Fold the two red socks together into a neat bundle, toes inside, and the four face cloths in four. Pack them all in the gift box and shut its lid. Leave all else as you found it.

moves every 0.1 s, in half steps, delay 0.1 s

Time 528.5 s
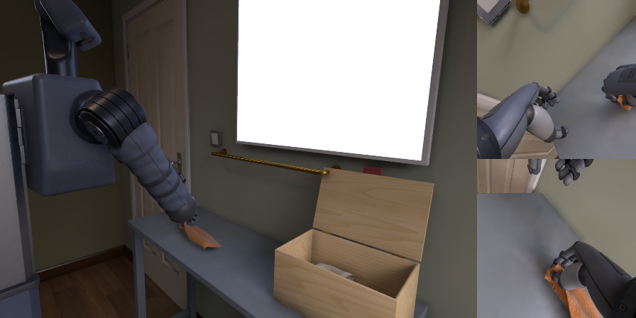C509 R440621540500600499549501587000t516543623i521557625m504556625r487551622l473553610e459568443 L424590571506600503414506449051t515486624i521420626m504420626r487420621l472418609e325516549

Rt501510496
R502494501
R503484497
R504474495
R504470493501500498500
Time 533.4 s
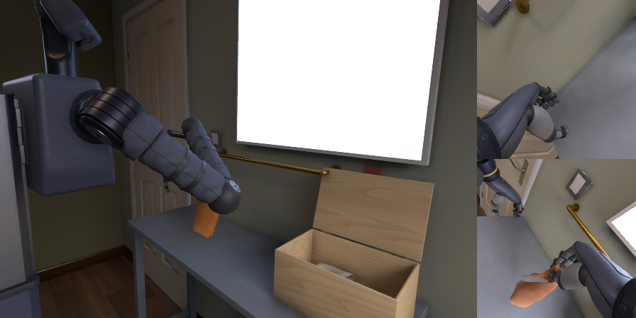C509 R466559512502600507530493595000t516543623i521557625m504556625r487551622l473553610e492555426 L424590571506600503414506449051t515486624i521420626m504420626r487420621l472418609e325516549

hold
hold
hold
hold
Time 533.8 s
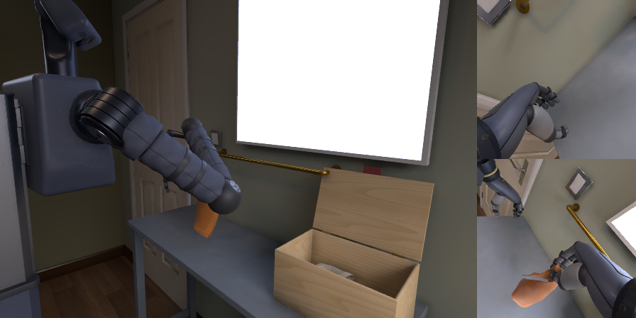C509 R466559512502600507530493595000t516543623i521557625m504556625r487551622l473553610e492555426 L424590571506600503414506449051t515486624i521420626m504420626r487420621l472418609e325516549

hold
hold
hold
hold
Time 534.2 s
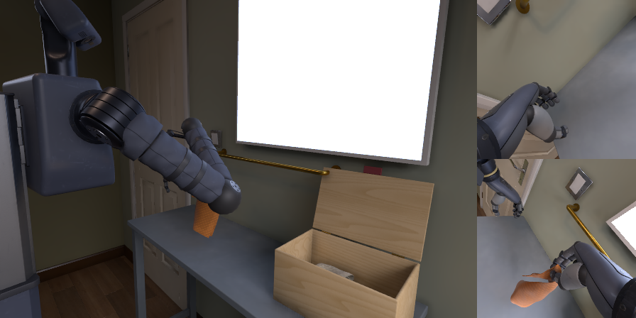C509 R466559512502600507530493595000t516543623i521557625m504556625r487551622l473553610e492555426 L424590571506600503414507449051t515486624i521420626m504420626r487420621l472418609e325516549

R509504490500502500500
R516508482500506500500
R519514478499506502500
R518516480499506502500
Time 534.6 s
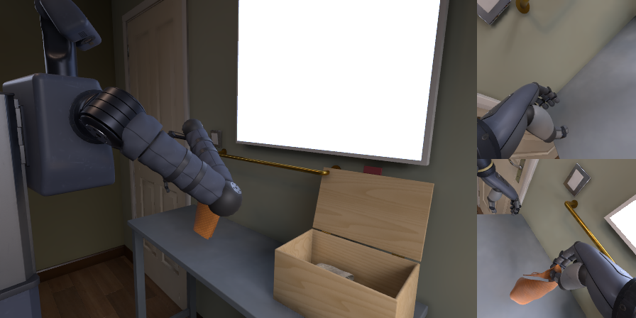C509 R469560510502600506532493594000t516543623i521557625m504556625r487551622l473553610e492556424 L424590571506600503414506449051t515486624i521420626m504420626r487420621l472418609e325516549

R515520486498508501500
R509524492498510501500
R502530499498510499500
R494534505498510499500
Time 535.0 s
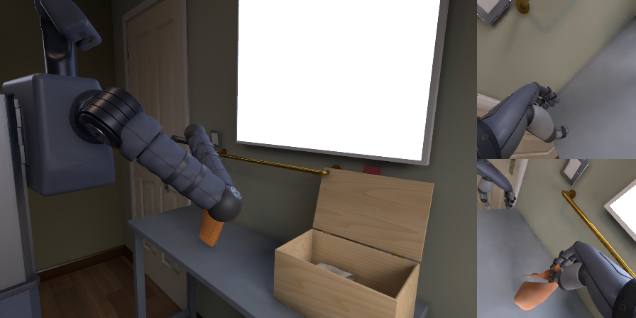C509 R471565507502600505538495592000t516543623i521557625m504556625r487551622l473553610e492558419 L424590571506600503414506449051t515486624i521420626m504420626r487420621l472418609e325516549

R488536511498510501500
R485540514498510501500
R485542516498510499500
R482538518500510500500
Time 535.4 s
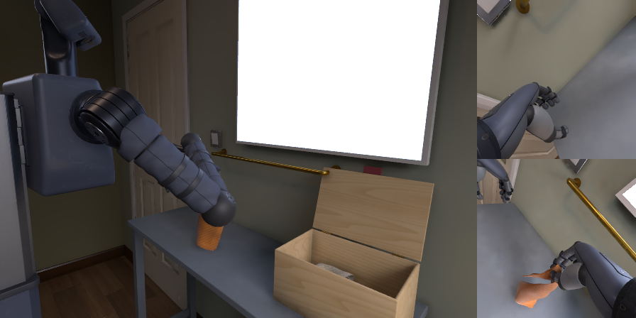C509 R469574509501600503545497589000t516543623i521557625m504556625r487551622l473553610e489561420 L424590571506600503414507449051t515486624i521420626m504420626r487420621l472418609e325516549

R480538519500508500500e482512511
R477538522500506500500
R476536524502506501500
R474536524502506501500
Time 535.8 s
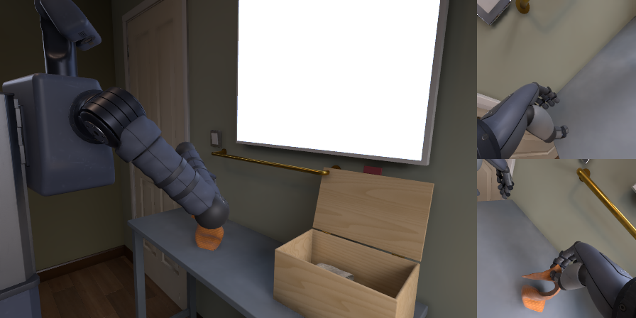C509 R464582514501600503550497586000t516543623i521557625m504556625r487551622l473553610e484564423 L424590571506600503414507449051t515486624i521420626m504420626r487420621l472418609e325516549

R474538524501504498500
R474538526501502498500
R476538526500502500500
R476538524
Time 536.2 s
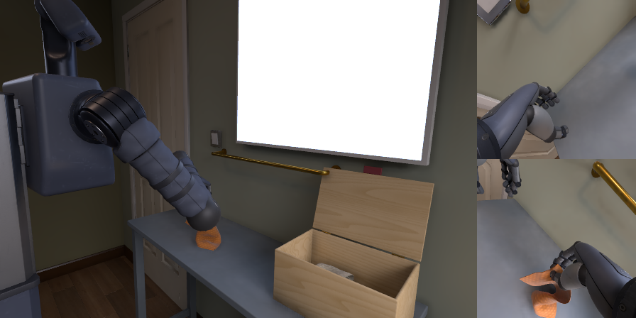C509 R459591520502600503553496585000t516543623i521557625m504556625r487551622l473553610e478567426 L424590571506600503414507449051t515486624i521420626m504420626r487420621l472418609e325516549

R474538524499502502500
R474536524
R476536524500502500500
R477536522500502500500
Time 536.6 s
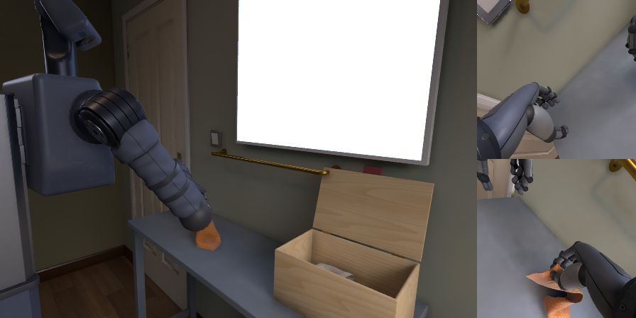C509 R453599525501600502554497584000t516543623i521557625m504556625r487551622l473553610e472569430 L424590571506600503414506449051t515486624i521420626m504420626r487420621l472418609e325516549

R475534522e480502517
R477534522500500500500
R477532522
R477530520
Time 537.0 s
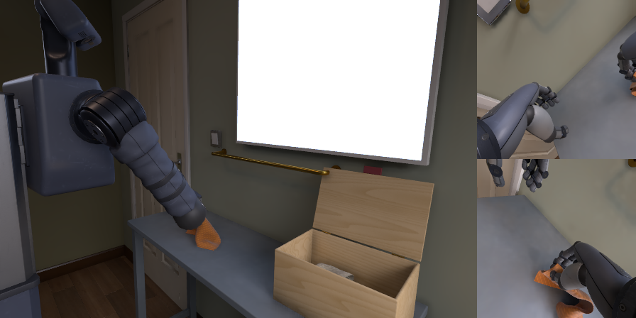C509 R448607530501600502555498584000t516543623i521557625m504556625r487551622l473553610e467570434 L424590571506600503414506449051t515486624i521420626m504420626r487420621l472418609e325516549

R478528518502498501500
R478528517
R481528515502498499500
R481526513
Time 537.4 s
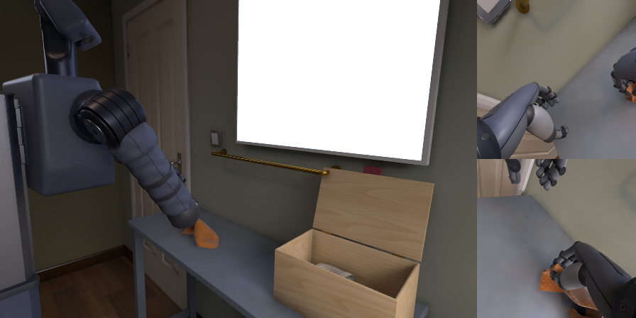C509 R443613535501600502554497584000t516543623i521557625m504556625r487551622l473553610e462571437 L424590571506600503414507449051t515486624i521420626m504420626r487420621l472418609e325516549

R485524510502500499500
R485522508505500497500
R486520506505500497500e496498505
R489518503503500497500e502496507
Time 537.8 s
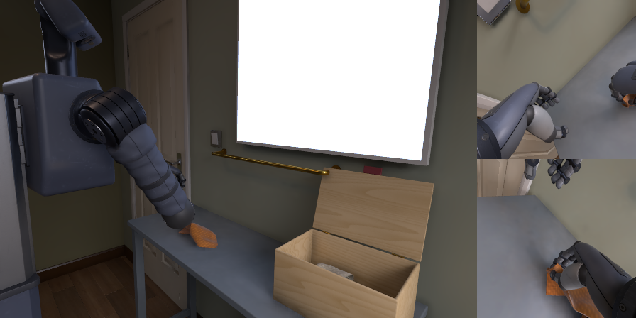C509 R439619537503600505553494584000t516543623i521557625m504556625r487551622l473553610e458571439 L424590571506600503414507449051t515486624i521420626m504420626r487420621l472418609e325516549

R495510503502500499500e501498502
hold
hold
hold
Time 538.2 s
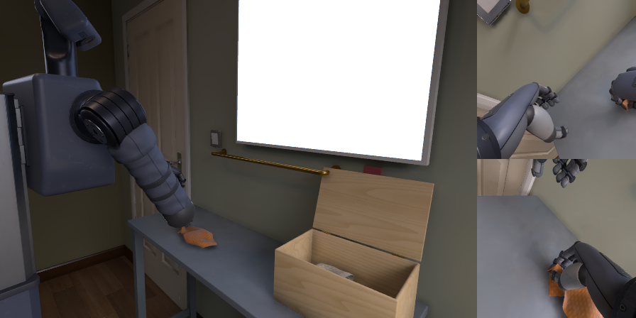C509 R438621538504600506553493584000t516543623i521557625m504556625r487551622l473553610e458571440 L424590571506600503414507449051t515486624i521420626m504420626r487420621l472418609e325516549

hold
R502486499498496499500
R504472499498494499500
R506464500498492501500
R507460498498490501500
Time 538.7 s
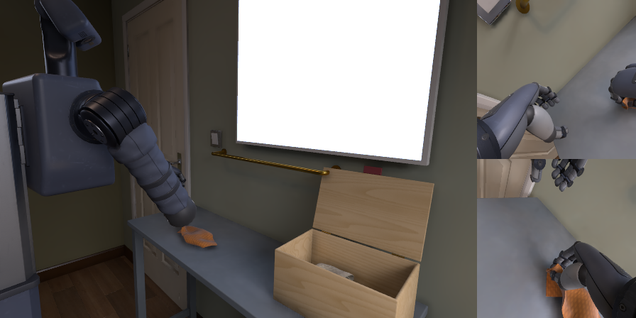C509 R439618538504600506551493586000t516543623i521557625m504556625r487551622l473553610e459570440 L424590571506600503414507449051t515486624i521420626m504420626r487420621l472418609e325516549

R507458498499488502500
R506456500499488502500
R507456498498486499500
R506456500498482499500e532482503
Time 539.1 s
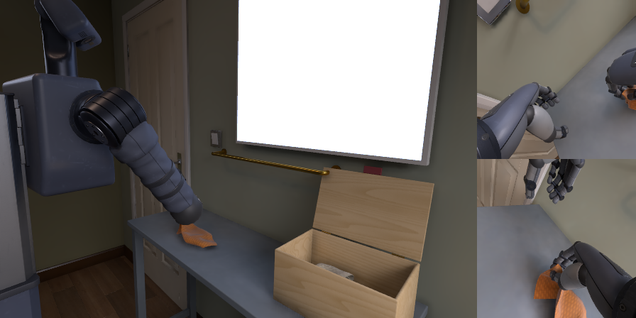C509 R440609537502600505544494590000t516543623i521557625m504556625r487551622l473553610e464568440 L424590571506600503414507449051t515486624i521420626m504420626r487420621l472418609e325516549

R508456500500478500500e535478502
R507456498500476500500e534480499
R507456498500476500500e534480499
R508456500500474500500
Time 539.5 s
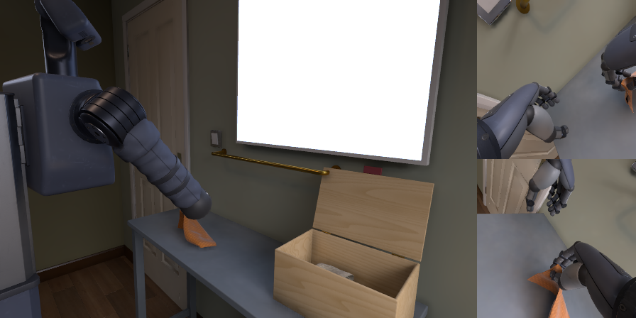C509 R442599537502600505529495596000t516543623i521557625m504556625r487551622l473553610e471564440 L424590571506600503414507449051t515486624i521420626m504420626r487420621l472418609e325516549

R508456500499472502500
R507458498499472502500
R507460498500472500500
R507460498500472500500
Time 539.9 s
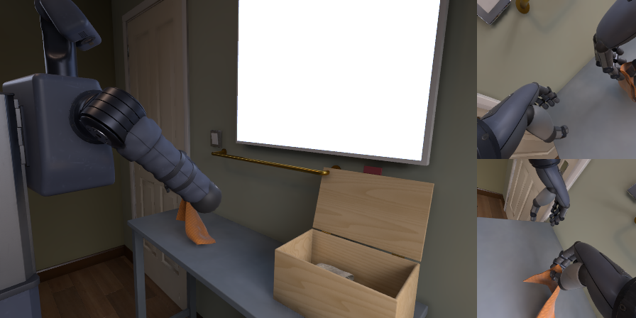C509 R443589537501600505508495600000t516543623i521557625m504556625r487551622l473553610e478559440 L424590571506600503414507449051t515486624i521420626m504420626r487420621l472418609e325516549

R507462498501472498500
R504464499501472496500
R504466499503472497500
R507466498503472497500
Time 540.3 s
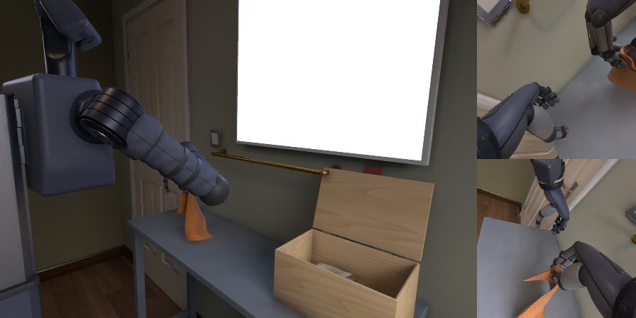C509 R444581537501600506486494599000t516543623i521557625m504556625r487551622l473553610e484553441 L424590571506600503414507449051t515486624i521420626m504420626r487420621l472418609e325516549

R507468498504472495500
R505470497504474495500
R505472497504474495500
R505472497503474497500
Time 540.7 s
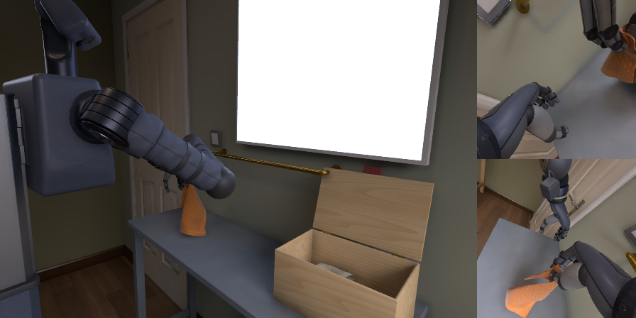C509 R446574536503600509466493594000t516543623i521557625m504556625r487551622l473553610e488549441 L424590571506600503414507449051t515486624i521420626m504420626r487420621l472418609e325516549

R504474499504474499500
R504478499504474499500
R505480497504476499500
R503480497502478499500
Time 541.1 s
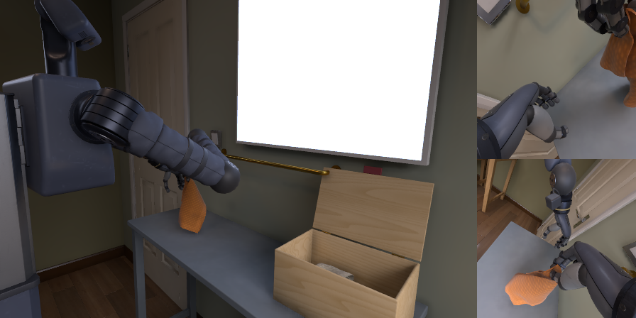C509 R447568536503599513447491584000t516543623i521557625m504556625r487551622l473553610e491545441 L424590571506600503414507449051t515486624i521420626m504420626r487420621l472418609e325516549

R502482499502478499500
R502482499504478501500
R502484499504480501500
R502488499502482501500
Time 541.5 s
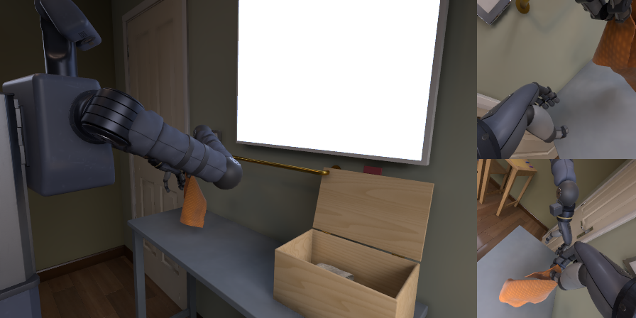C509 R447564536501599516433489574000t516543623i521557625m504556625r487551622l473553610e493542442 L424590571506600503414507449051t515486624i521420626m504420626r487420621l472418609e325516549

R502488499502484501500
R502488499504486501500
R501490498504486501500
R502494499502488501500
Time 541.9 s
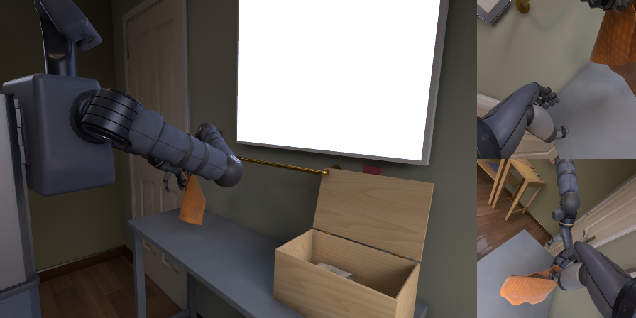C509 R448561536498598519425487564000t516543623i521557625m504556625r487551622l473553610e493541442 L424590571506600503414507449051t515486624i521420626m504420626r487420621l472418609e325516549

R500496500
R500498500500498500500
hold
hold
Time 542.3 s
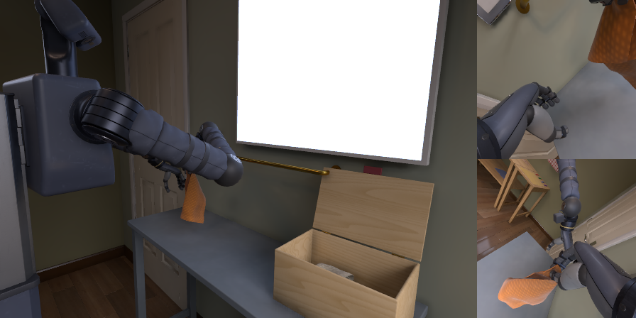C509 R448560536497598519421486560000t516543623i521557625m504556625r487551622l473553610e493540443 L424590571506600503414506449051t515486624i521420626m504420626r487420621l472418609e325516549

hold
R500500500
hold
hold
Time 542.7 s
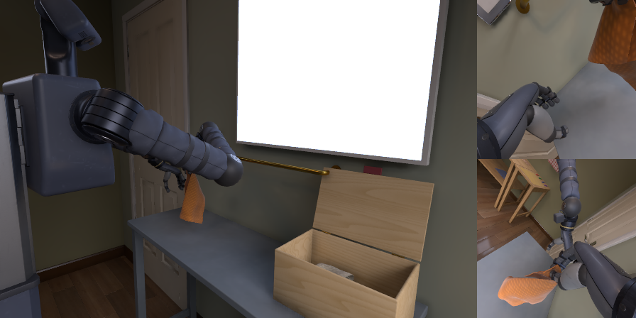C509 R448560536497598519421486560000t516543623i521557625m504556625r487551622l473553610e493540443 L424590571506600503414507449051t515486624i521420626m504420626r487420621l472418609e325516549

hold
hold
hold
hold
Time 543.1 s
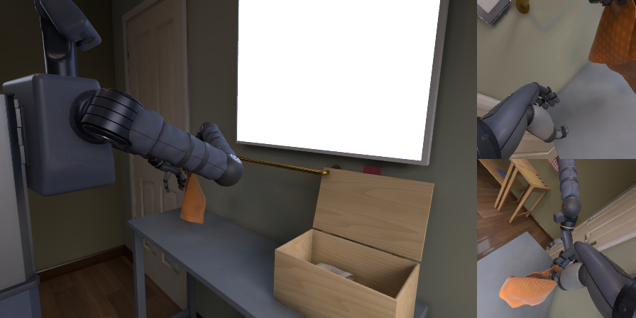C509 R448560536497598519421486560000t516543623i521557625m504556625r487551622l473553610e493540443 L424590571506600503414507449051t515486624i521420626m504420626r487420621l472418609e325516549

hold
hold
hold
hold
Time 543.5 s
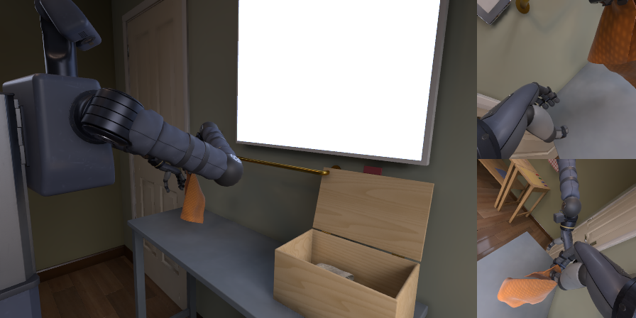C509 R448560536497598519421486560000t516543623i521557625m504556625r487551622l473553610e493540443 L424590571506600503414506449051t515486624i521420626m504420626r487420621l472418609e325516549

hold
hold
hold
hold
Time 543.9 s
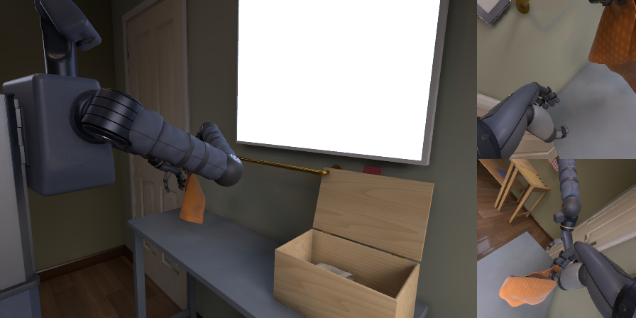C509 R448560536497598519421486560000t516543623i521557625m504556625r487551622l473553610e493540443 L424590571506600503414507449051t515486624i521420626m504420626r487420621l472418609e325516549

R504514495498500499500
R507530492494502498500
R510536488494504498500
R512534487494504498500e506506485
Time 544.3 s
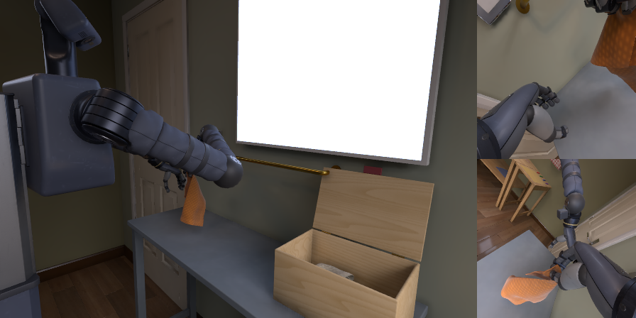C509 R449565535498599517422488561000t516543623i521557625m504556625r487551622l473553610e493541442 L424590571506600503414507449051t515486624i521420626m504420626r487420621l472418609e325516549

R512532487494508500500
R515526486494510500500
R515526484494514500500
R515524484496518501500
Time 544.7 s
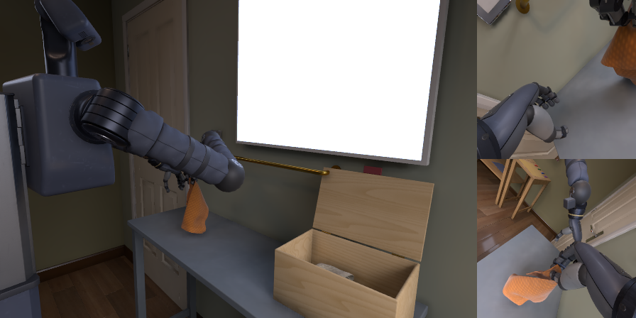C509 R452571531499599512426491566000t516543623i521557625m504556625r487551622l473553610e494543438 L424590571506600503414506449051t515486624i521420626m504420626r487420621l472418609e325516549

R516524482495522503500
R516522482495526503500
R518522482495526503500
R518520482496526501500
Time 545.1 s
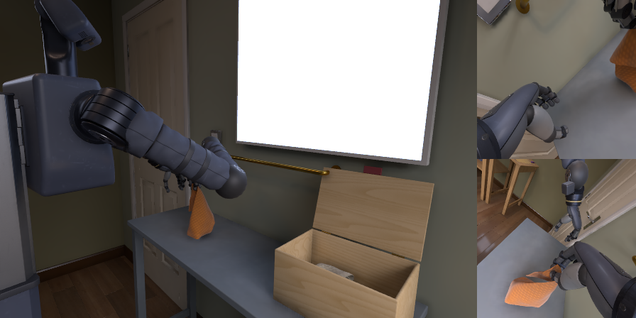C509 R456577527499600509439493579000t516543623i521557625m504556625r487551622l473553610e496546433 L424590571506600503414506449051t515486624i521420626m504420626r487420621l472418609e325516549

R516520482496526501500
R515520484497526503500
R515520484497528503500
R513518485498528501500
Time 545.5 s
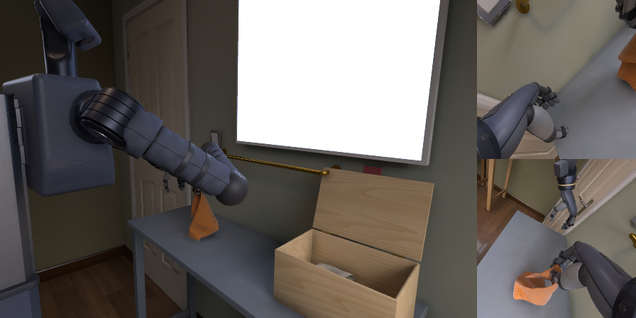C509 R459581524499600506457494590000t516543623i521557625m504556625r487551622l473553610e496549427 L424590571506600503414506449051t515486624i521420626m504420626r487420621l472418609e325516549

R515518486498528501500
R515518486498530501500
R513518485498530501500
R513518485498530501500
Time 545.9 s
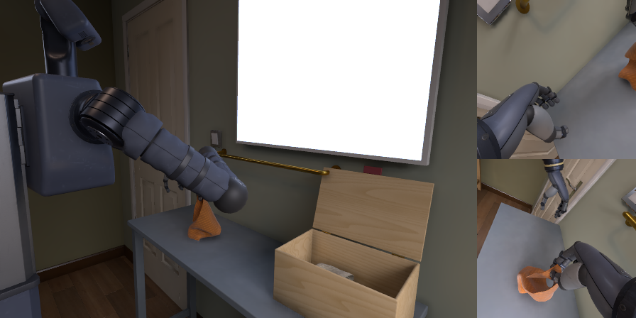C509 R462585520499600504478495597000t516543623i521557625m504556625r487551622l473553610e496552421 L424590571506600503414506449051t515486624i521420626m504420626r487420621l472418609e325516549

R515518484499530504500
R515518484499532504500
R515518484498532501500
R513520485498532501500
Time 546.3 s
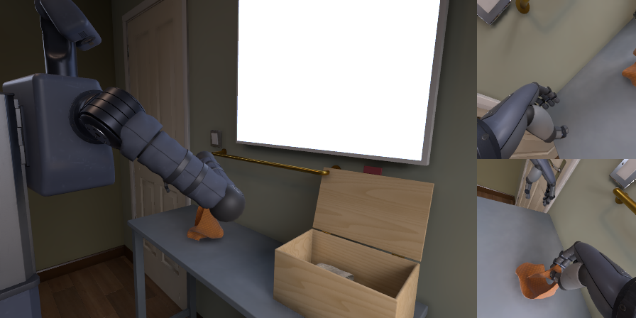C509 R466589517497600504502497600000t516543623i521557625m504556625r487551622l473553610e494556417 L424590571506600503414506449051t515486624i521420626m504420626r487420621l472418609e325516549

R513520485499532504500
R515518484499534504500
R515518484499534504500
R513520485499532504500e487514488
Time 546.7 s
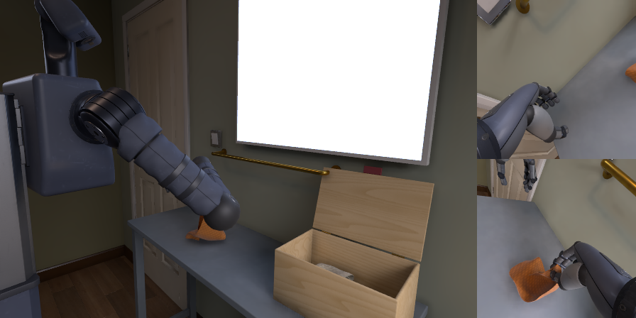C509 R469594513495600504528498596000t516543623i521557625m504556625r487551622l473553610e491561413 L424590571506600503414506449051t515486624i521420626m504420626r487420621l472418609e325516549

R515520484499534502500e487514488
R515518484499534502500
R513518485501534502500
R513518485501534502500
